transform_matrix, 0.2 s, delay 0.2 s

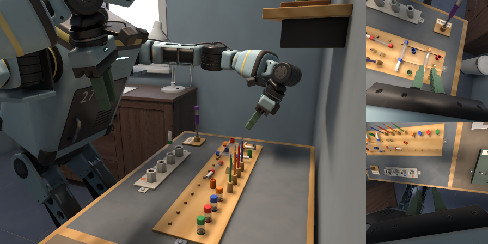R 357 -279 283, 0 25 -97, 24 -94 -24, 26. L 565 212 102, -52 -1 -85, -7 100 4, 16. Base. Camera 742 -757 414, -39 87 -30, 92 40 -2
right matrix: 0.970 0.244 0.002 0.357 0.236 -0.940 0.246 -0.279 0.062 -0.239 -0.969 0.283; gripper: 0.026
left matrix: -0.851 -0.070 -0.521 0.565 -0.078 0.997 -0.006 0.212 0.520 0.035 -0.853 0.102; gripper: 0.016
base: 0.000 0.000 0.000

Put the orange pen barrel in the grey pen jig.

right matrix: 0.970 0.242 0.001 0.357 0.234 -0.941 0.246 -0.278 0.060 -0.238 -0.969 0.282
left matrix: -0.849 0.011 -0.528 0.574 0.011 1.000 0.003 0.210 0.528 -0.003 -0.849 0.053
